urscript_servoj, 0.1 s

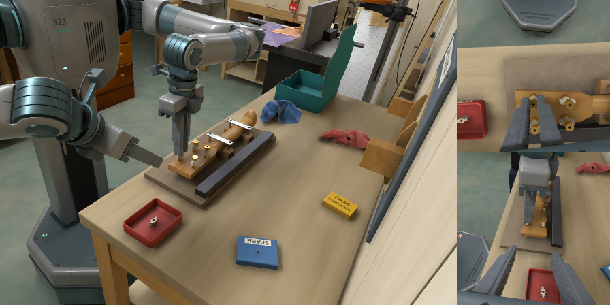R joints 81 49 -73 96 -59 72 -54, 607 -140 173, -10 71 -70, 99 13 0, 60. L joints 88 18 -83 101 -91 97 -82, 561 9 103, -1 0 -100, -24 97 0, 13. Torso joints 679. Base. Camera 1084 -479 581, -50 67 -56, 76 65 10
servoj([1.4166, 0.8473, -1.2743, 1.6832, -1.0305, 1.2554, -0.9348]) # right
rq_move(135) # right
servoj([1.5353, 0.3077, -1.4429, 1.7708, -1.5802, 1.6915, -1.4362]) # left
rq_move(228) # left
set_torso([0.679])
set_base([0.000, 0.000, 0.0000])

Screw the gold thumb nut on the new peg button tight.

servoj([1.5359, 0.3067, -1.4437, 1.7691, -1.5809, 1.6919, -1.4501]) # left
rq_move(255) # left
set_base([0.000, 0.000, -0.0003])
